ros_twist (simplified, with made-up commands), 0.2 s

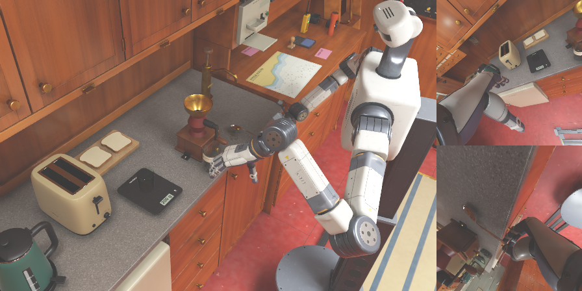R 457 -197 29, 61 79 5, 15 -6 -99, 0, tips 16 38 124, 24 53 125, 6 49 124, -10 41 57, -21 41 52. L 422 447 414, 0 0 -100, -100 0 0, 96, tips 15 12 123, 21 -106 124, 4 -106 125, -13 -107 122, -28 -104 102. Base. Camera 261 1267 1261, 19 -72 -66, -95 -30 5

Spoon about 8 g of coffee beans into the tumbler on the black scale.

right_twist: {linear: {x: 0.001, y: -0.002, z: 0.025}, angular: {x: 0.00, y: 0.00, z: 0.00}}
right_gripper: {position: 0.000}
right_thumb: {thumb_x: 0.000, thumb_y: 0.000, thumb_z: 0.000}
right_index: {index_x: 0.000, index_y: -0.007, index_z: -0.003}
right_middle: {middle_x: 0.000, middle_y: 0.000, middle_z: 0.000}
right_ring: {ring_x: 0.000, ring_y: 0.004, ring_z: -0.008}
right_little: {little_x: -0.002, little_y: 0.006, little_z: -0.004}
left_twist: {linear: {x: -0.002, y: -0.001, z: 0.023}, angular: {x: 0.00, y: 0.00, z: 0.00}}
left_gripper: {position: 0.096}
left_thumb: {thumb_x: 0.000, thumb_y: 0.000, thumb_z: 0.000}
left_index: {index_x: 0.000, index_y: 0.000, index_z: 0.000}
left_middle: {middle_x: 0.000, middle_y: 0.000, middle_z: 0.000}
left_ring: {ring_x: 0.000, ring_y: 0.000, ring_z: 0.000}
left_little: {little_x: 0.000, little_y: 0.000, little_z: 0.000}
cmd_vel: {linear: {x: 0.000, y: 0.000}, angular: {z: 0.00}}
